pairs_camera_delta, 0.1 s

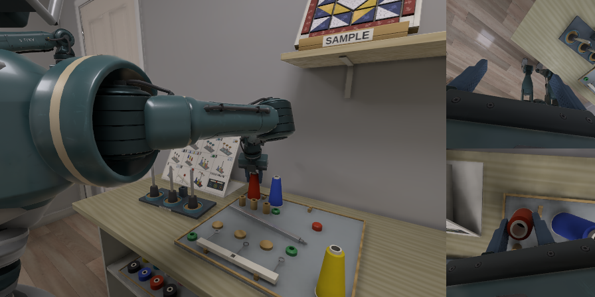R 130 129 900, 13 82 56, 95 6 -31, 40. L -581 -194 828, 1 98 22, 98 3 -19, 110. Base. Camera 1217, -1 -98 -22

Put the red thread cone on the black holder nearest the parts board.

R: position x=+0 y=-8 z=-2 rotation rx=+0.0 ry=+0.0 rz=+0.1 grip=-6
